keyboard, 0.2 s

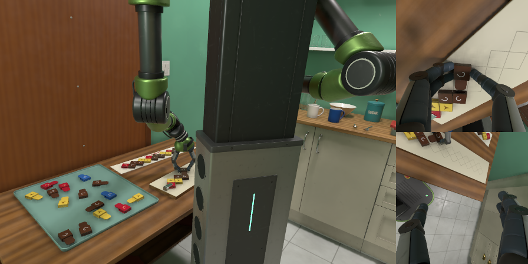R 213 326 986, -17 83 53, 26 -48 84, 126, tips 0 -75 146, 12 74 147, -12 74 147. L -43 537 1090, -1 100 0, 99 0 14, 28, tips 0 23 146, 12 -22 147, -12 -22 147. Base. Camera 570, 1 31 95, 100 -5 0

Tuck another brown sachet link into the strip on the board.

L> d2 s11 x15
